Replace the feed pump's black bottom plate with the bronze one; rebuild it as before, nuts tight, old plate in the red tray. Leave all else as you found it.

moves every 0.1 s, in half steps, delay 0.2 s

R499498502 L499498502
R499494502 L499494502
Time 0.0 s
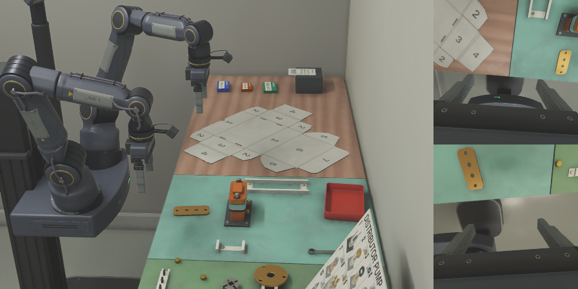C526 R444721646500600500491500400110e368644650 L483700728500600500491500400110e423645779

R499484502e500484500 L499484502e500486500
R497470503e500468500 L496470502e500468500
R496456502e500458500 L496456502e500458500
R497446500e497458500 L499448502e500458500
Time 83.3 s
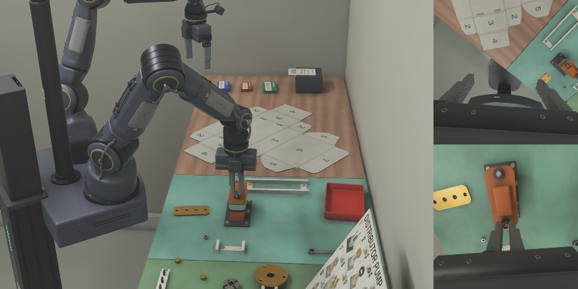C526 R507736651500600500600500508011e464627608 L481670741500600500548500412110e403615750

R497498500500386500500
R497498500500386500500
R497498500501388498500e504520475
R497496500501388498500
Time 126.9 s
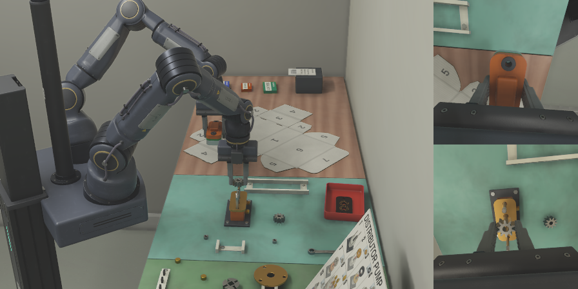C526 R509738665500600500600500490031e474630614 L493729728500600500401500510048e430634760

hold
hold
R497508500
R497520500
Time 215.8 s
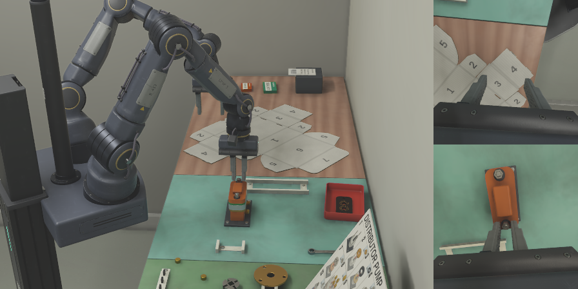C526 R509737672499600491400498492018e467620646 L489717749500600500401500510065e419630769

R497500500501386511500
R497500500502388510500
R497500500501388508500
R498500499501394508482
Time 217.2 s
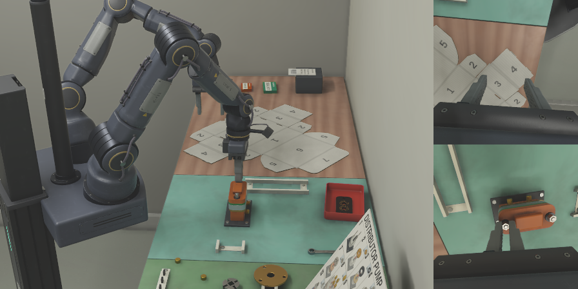C526 R509737672499600491483491402011e471622639 L489717748500600500401500510065e419630769

R498498499498580490500
R498498499498550493500
R498498499498518499500
hold
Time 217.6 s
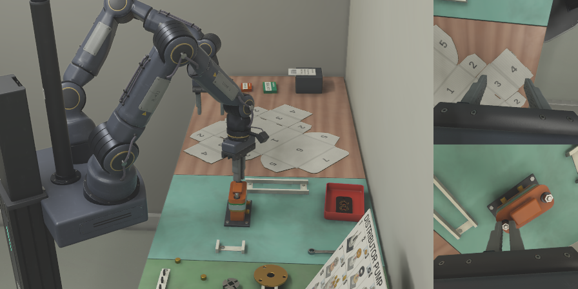C526 R509737672499600492433493426011e470621641 L489717749500600500401500510065e419630769

R498498499498500499500
hold
hold
R498498499498546496500
R498498499498584493500
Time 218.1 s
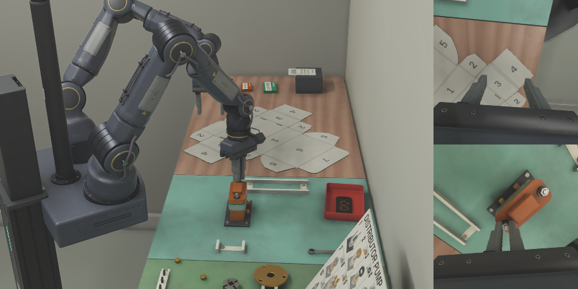C526 R509737672499600492431493428011e470621642 L489717749500600500401500510065e419630769

R498498499498566493500
hold
R498498499500504497500
hold
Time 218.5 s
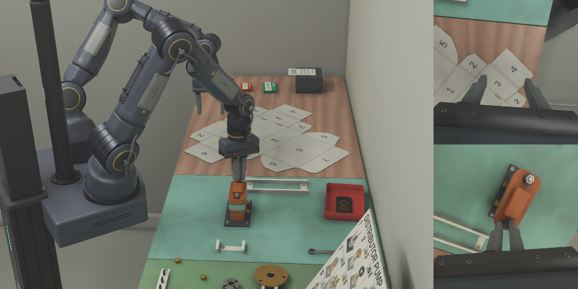C526 R509737672498600491408495462011e469621644 L489717749500600500401500510065e419630769

R498498499500508497500
R497498500499546494500
R497498500498580493500
R497498500499562494500
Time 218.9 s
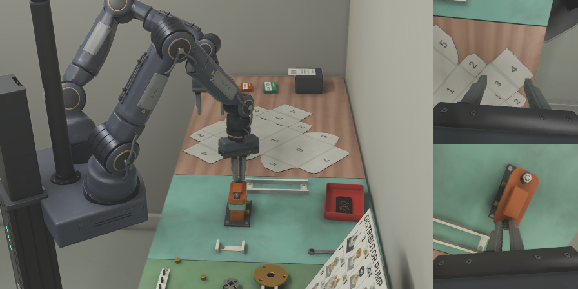C526 R509737672499600491405496468011e468620645 L489717749500600500401500510065e419630769

hold
R498498499500504497500
hold
hold
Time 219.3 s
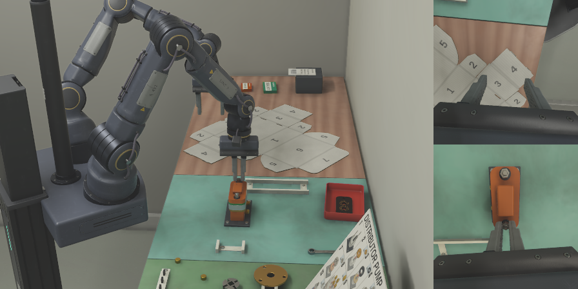C526 R509737672498600491400498503011e467620647 L489717748500600500401500510065e419630769

R497498500499546494500
R497498500499584492500
R497498500498564493500
hold
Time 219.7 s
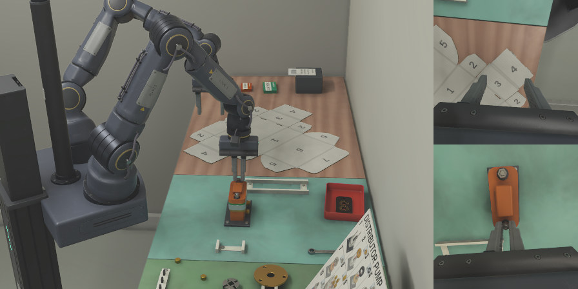C526 R509737672498600492403500525011e466619650 L489717748500600500401500510065e419630769

hold
hold
R497498500498528496500e499500504
R497498500498550493500
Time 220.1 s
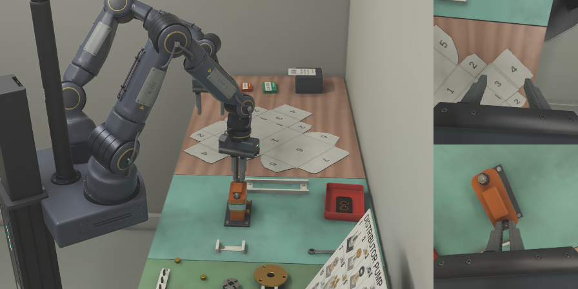C526 R510737672498600492410502543011e466619651 L489717748500600500401500510065e419630769

R497498500499538494500e494498521
R497498500498514496500
hold
hold
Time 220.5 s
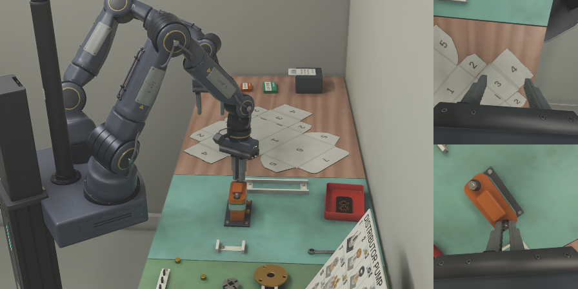C526 R510737672498600492422504563011e465619653 L489717748500600500401500510065e419630769

R497496500498500499510
R497494500500494500507
R497494500500462503500
R497494500501426506500
R497494500499408507500
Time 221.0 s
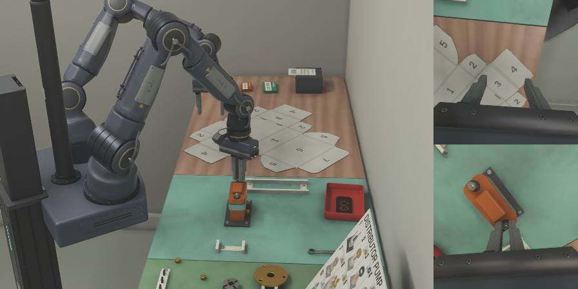C526 R510737672499600492420504560011e465619652 L489718749500600500401500510065e419630769

R498498499501406508500
R498502499501404508500
R498502499501412508482
R498500499501444506500
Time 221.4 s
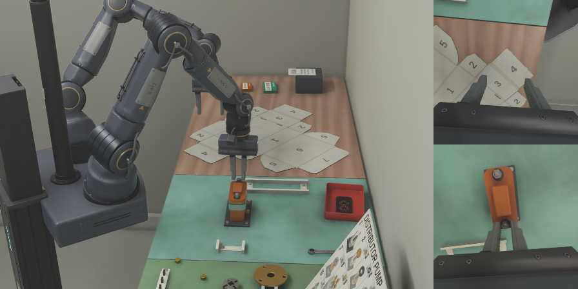C526 R509737672499600491400499498018e467620647 L489717749500600500401500510065e419630769

R497500500
hold
hold
hold
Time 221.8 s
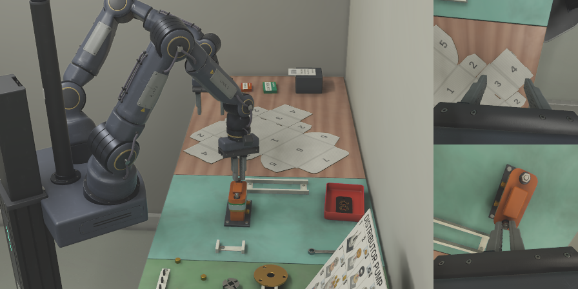C526 R509737672499600491407496465011e468620646 L489717749500600500401500510065e419630769

R497500500499548494500
R497500500499586492500e496498517
R497500500499568494500
hold
R497500500500508497500
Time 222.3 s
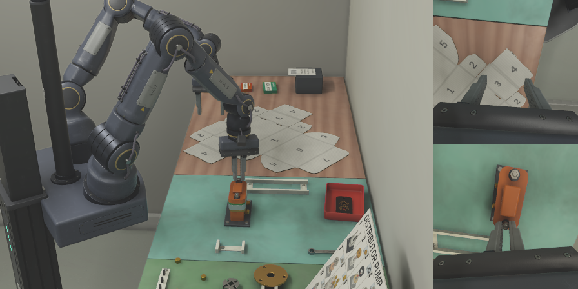C526 R509737672498600491400498500011e467620648 L489717749500600500401500510065e419630769

hold
hold
R497500500499550494500
R497500500499588492500
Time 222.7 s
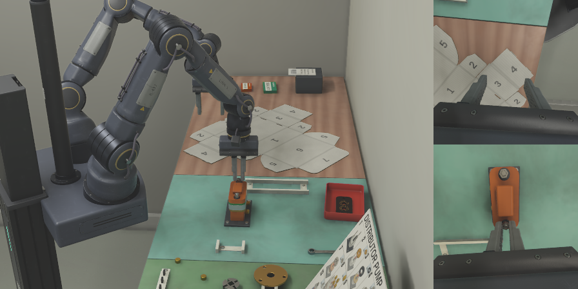C526 R509737672499600491400499505011e467620648 L489717748500600500401500510065e419630769

R497500500498570493500
hold
R497500500
hold
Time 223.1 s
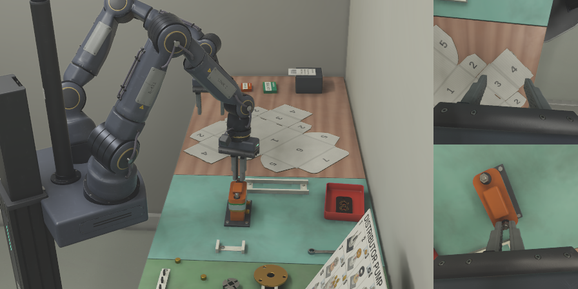C526 R510737672498600492410502543011e466619651 L489718749500600500401500510065e419630769

R497500500498506499510
R497496500498504499509
R497494500
R497492500
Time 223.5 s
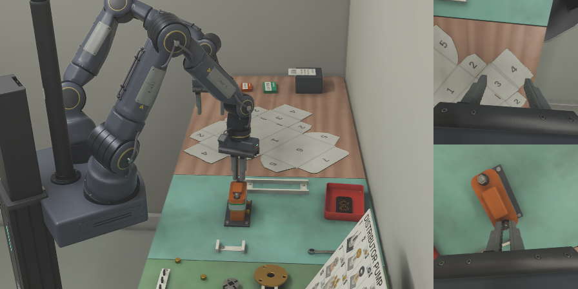C526 R510737672498600491410502545011e466619651 L489717748500600500401500510065e419630769

hold
R498498499
hold
hold
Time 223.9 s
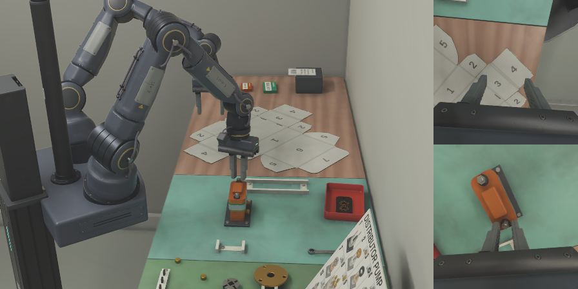C526 R509736672499600491411503546020e465619651 L489717749500600500401500510065e419630769

hold
R498484499500494500500
R502470494502482501508
R520470478502448504500
R538482459502414507500
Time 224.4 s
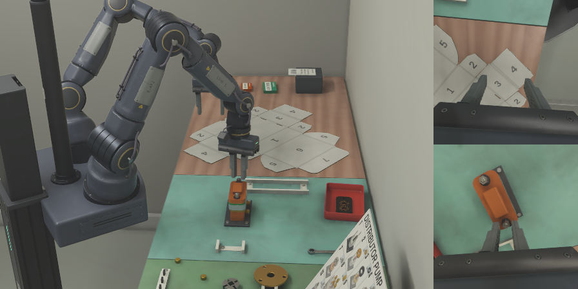C526 R510733671499600491408503540020e464618649 L489717749500600500401500510065e419630769

R549492449504398508500
R550498448504394508500
R550502448502392507500
R548502446502392507500
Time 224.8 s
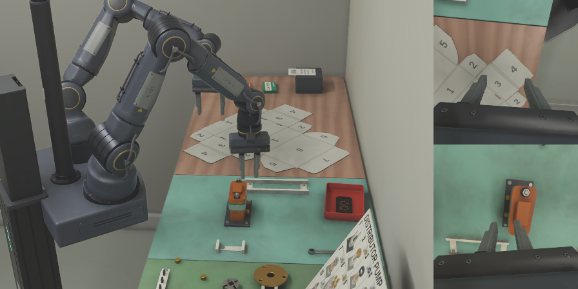C526 R520731662499600493404497472028e468620640 L489717748500600500401500510065e419630769

R550504448502392507500
R550504448502390507500
R549506449503392505500
R549506449502394504500
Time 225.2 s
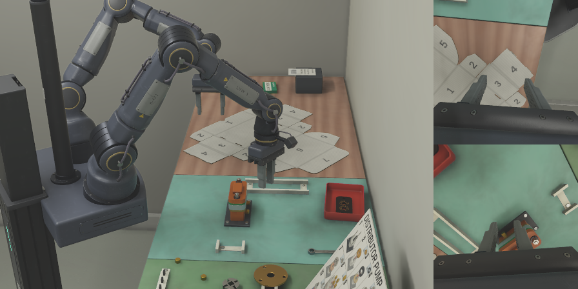C526 R531732651499600494453494412028e474625633 L489717748500600500401500510065e419630769

R550508448502390504500
R550510448502390504500
R549510449502392504500e528540459
R549510449502392504500
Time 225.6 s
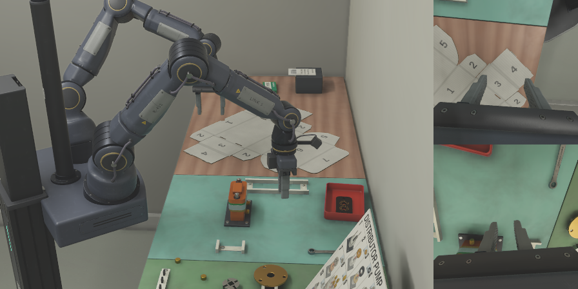C526 R542734640500600495529496404028e480631626 L489717748500600500401500510065e419630769

R547512448502392504500
R547514451502392504500
R547514451503392503500
R547516451502390501500
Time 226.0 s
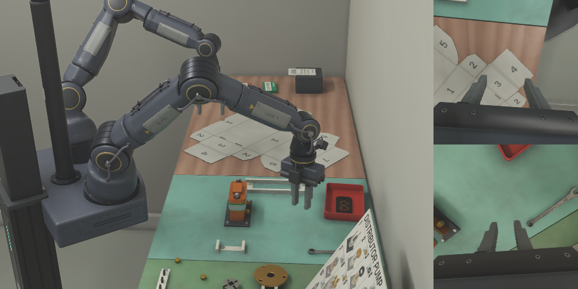C526 R553737629499600497588499453028e486640618 L489717748500600500401500510065e419630769

R546518452502392501500
R547522451502390501500
R545526454503394500500
R542530454503392500500
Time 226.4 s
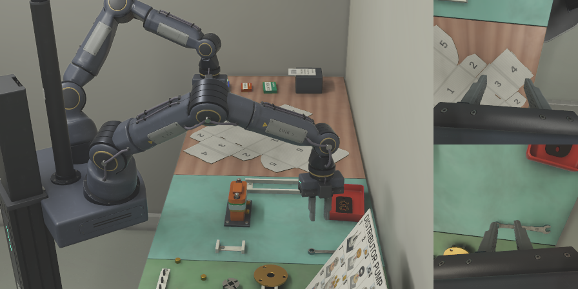C526 R564741619499600498595501531028e492653612 L489717748500600500401500510065e419630769

R533532465502392501500
R522532476500398500500
R512518489501428498500
R502506494501460498500
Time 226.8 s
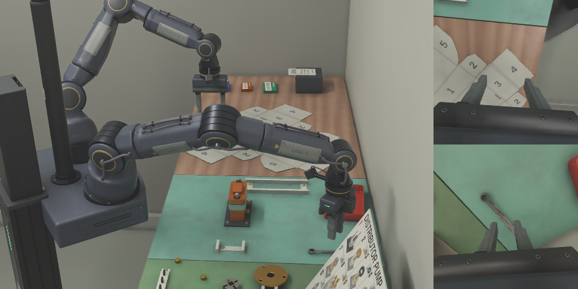C526 R572749611499600499547501588028e497666609 L490717748500600500401500510065e419630769

R497500500501478498500
R497500503498480499500
R499498502500480500500
R499500502500480500500
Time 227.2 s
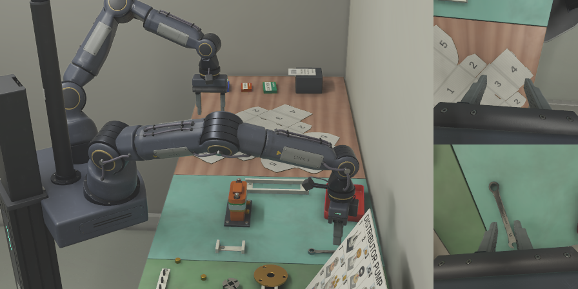C526 R573750610500600500524500597028e497668608 L489717748500600500401500510065e419630769

R497500500500482500500e498510493
R496500502500482500500e498518486
R495502503500480500500e497536472
R497502500501482498500e494552462
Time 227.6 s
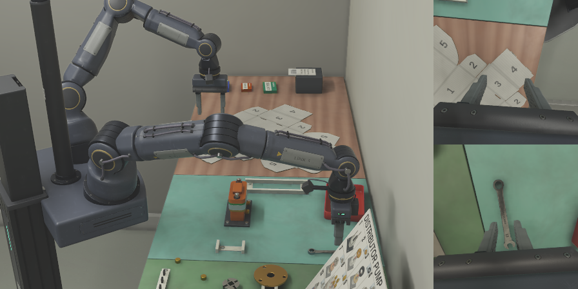C526 R573750610499600500510500599028e497670607 L489717748500600500401500510065e419630769

R500498497501490498500e494544472
hold
R496496502
hold
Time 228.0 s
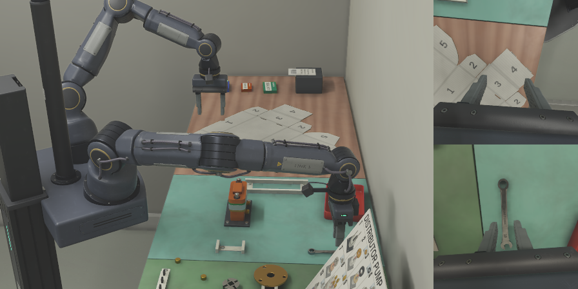C526 R573751610500600500502500600028e496677601 L489717748500600500401500510065e419630769

hold
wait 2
R497498503
hold
R497496503
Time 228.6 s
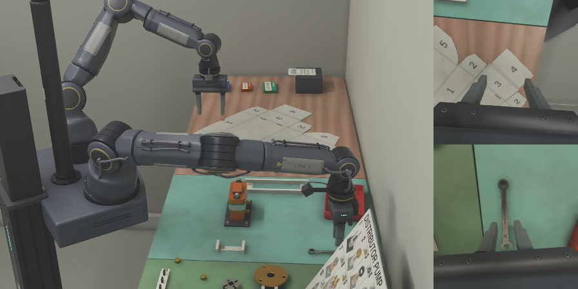C526 R573751610500600500502500600028e496677601 L489717748500600500401500510065e419630769

hold
hold
hold
R501518498500504500500
R504536498500508500500
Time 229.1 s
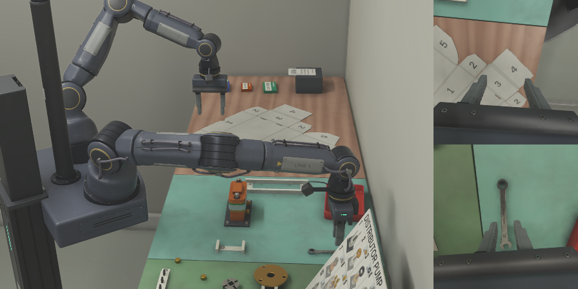C526 R573751610500600500502500600028e496677601 L489717748500600500401500510065e419630769

R501544498500508500500
R498536499
R498520499
hold
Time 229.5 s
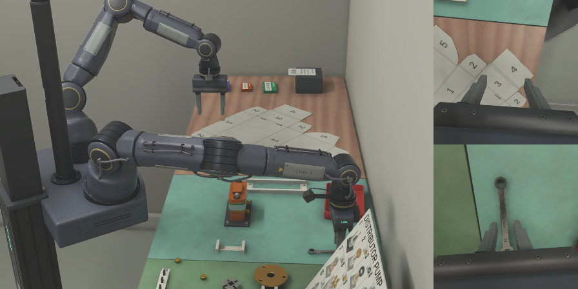C526 R574758610500600501506499600028e497682602 L490717748500600500401500510065e419630769

hold
R497498500498500499472
hold
R497496500500500500500
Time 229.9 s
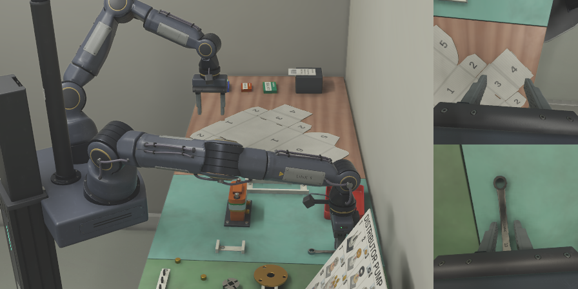C526 R574760610500600500506500600028e498683602 L489717748500600500401500510065e419630769

R497496500
hold
hold
hold
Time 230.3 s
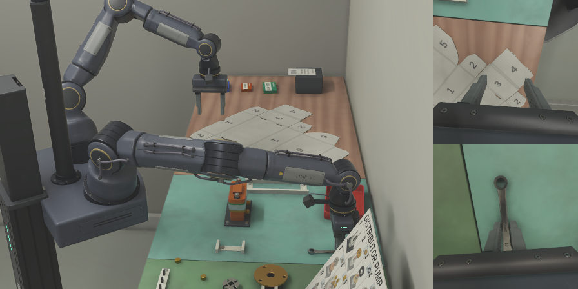C526 R574760610500600500506500600012e498683602 L489717748500600500401500510065e419630769

hold
R496482502
R495462503
R484436513500502500500
R472424529500504500500
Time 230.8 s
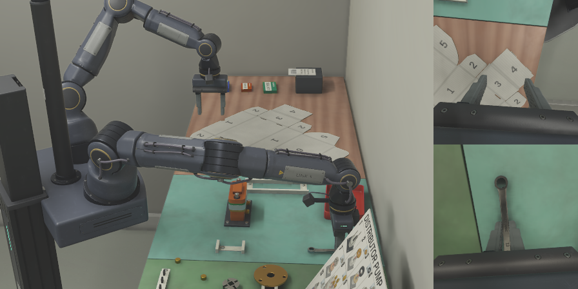C526 R574757610500600500506500600011e497680602 L490717748500600500401500510065e419630769

R453428549500510500500e471436482
R439442566500516500500e467438481
R431454573500522500500
R426462579502526501500
